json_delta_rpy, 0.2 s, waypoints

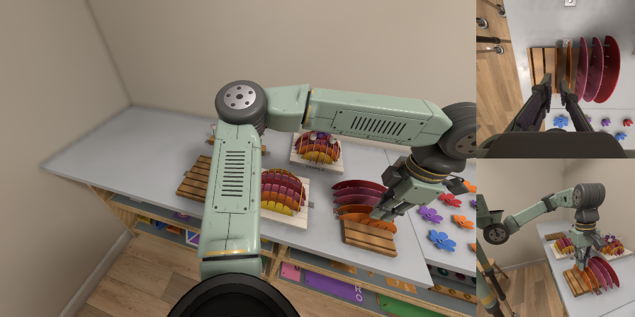R 462 -378 94, 0 0 -100, 93 -36 0, 14. Base. Camera 238 -5 514, 72 -4 -70, -6 -100 0

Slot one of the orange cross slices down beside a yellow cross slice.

{"arm": {"position": {"x": 2.0, "y": -0.1, "z": -12.0}, "rotation": {"roll": 0.0, "pitch": 0.1, "yaw": 0.6}}, "base": {"forward": 0.4, "left": 0.4, "turn_left": 0.0}}
